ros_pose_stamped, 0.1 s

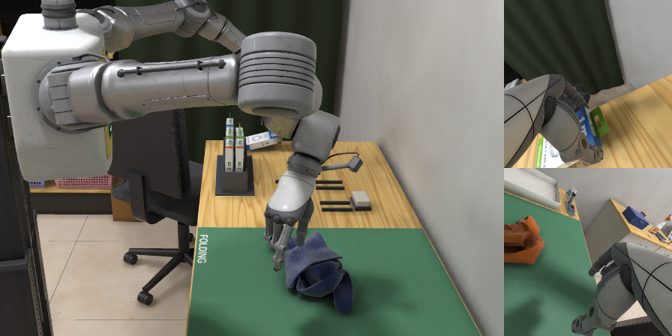R 446 -337 1014, -1 0 -100, -72 -70 1, 53, tips 11 4 134, 16 99 135, 7 47 80, -11 44 71. L 683 568 872, 18 -1 -98, -13 -99 -1, 44, tips 12 -8 134, 16 -91 136, 7 -47 74, -11 -44 66. Base. Camera 143 -1241 1636, 22 88 -43, 97 -23 2
right_pose: {position: {x: 0.4459, y: -0.3375, z: 1.0138}, orientation: {x: 0.921, y: -0.389, z: -0.002, w: 0.004}}
right_gripper: {position: 0.0529}
right_thumb: {thumb_x: 0.0109, thumb_y: 0.0038, thumb_z: 0.1342}
right_index: {index_x: 0.0162, index_y: 0.0988, index_z: 0.1353}
right_middle: {middle_x: 0.0066, middle_y: 0.0470, middle_z: 0.0802}
right_ring: {ring_x: -0.0110, ring_y: 0.0438, ring_z: 0.0710}
left_pose: {position: {x: 0.6835, y: 0.5679, z: 0.8716}, orientation: {x: -0.994, y: 0.063, z: -0.089, w: 0.000}}
left_gripper: {position: 0.0443}
left_thumb: {thumb_x: 0.0117, thumb_y: -0.0085, thumb_z: 0.1340}
left_index: {index_x: 0.0162, index_y: -0.0910, index_z: 0.1356}
left_middle: {middle_x: 0.0066, middle_y: -0.0469, middle_z: 0.0742}
left_ring: {ring_x: -0.0107, ring_y: -0.0437, ring_z: 0.0659}
base: {forward: 0.0000, left: 0.0000, turn_left: 0.000}

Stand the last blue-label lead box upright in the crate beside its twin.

right_pose: {position: {x: 0.4455, y: -0.3374, z: 1.0140}, orientation: {x: 0.921, y: -0.389, z: -0.002, w: 0.003}}
right_thumb: {thumb_x: 0.0107, thumb_y: 0.0038, thumb_z: 0.1341}
right_index: {index_x: 0.0162, index_y: 0.0982, index_z: 0.1353}
right_middle: {middle_x: 0.0066, middle_y: 0.0471, middle_z: 0.0804}
right_ring: {ring_x: -0.0110, ring_y: 0.0438, ring_z: 0.0711}
left_pose: {position: {x: 0.6685, y: 0.5705, z: 0.9103}, orientation: {x: -0.994, y: 0.063, z: -0.087, w: -0.001}}
left_gripper: {position: 0.0296}
left_thumb: {thumb_x: 0.0116, thumb_y: -0.0129, thumb_z: 0.1340}
left_index: {index_x: 0.0163, index_y: -0.0870, index_z: 0.1356}
left_middle: {middle_x: 0.0066, middle_y: -0.0469, middle_z: 0.0731}
left_ring: {ring_x: -0.0107, ring_y: -0.0444, ring_z: 0.0650}
base: {forward: -0.0001, left: -0.0001, turn_left: 0.000}
